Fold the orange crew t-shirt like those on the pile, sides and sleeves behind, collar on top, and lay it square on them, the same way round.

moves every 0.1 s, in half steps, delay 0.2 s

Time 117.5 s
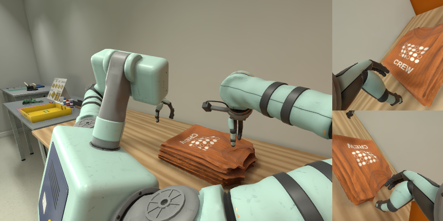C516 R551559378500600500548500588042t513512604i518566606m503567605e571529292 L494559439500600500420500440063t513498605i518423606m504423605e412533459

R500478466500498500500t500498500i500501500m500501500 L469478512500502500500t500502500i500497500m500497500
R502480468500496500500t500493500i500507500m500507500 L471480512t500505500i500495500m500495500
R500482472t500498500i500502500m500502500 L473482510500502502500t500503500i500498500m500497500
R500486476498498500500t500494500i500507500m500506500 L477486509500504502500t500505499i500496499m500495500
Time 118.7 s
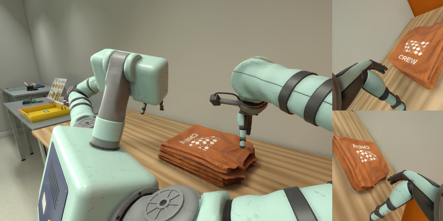C516 R552552365500600500544500590080t512491604i518589604m503589606e567528277 L482552444500600500417500444081t512510603i518411604m503411605e395533452

hold
hold
hold
hold
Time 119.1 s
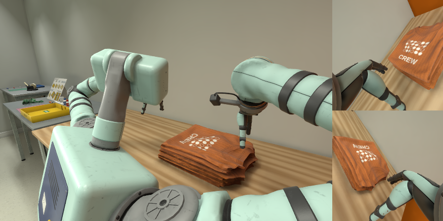C516 R552552365500600500544500590080t512490603i518587605m503590606e567528277 L482552444500600500417500444081t512510603i518411604m503411605e395533452

hold
hold
hold
hold
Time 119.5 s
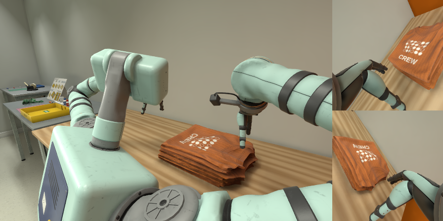C516 R552552365500600500544500590080t512490603i518587605m503590606e567528277 L482552444500600500417500444081t512510603i518411604m503411605e395533452

done
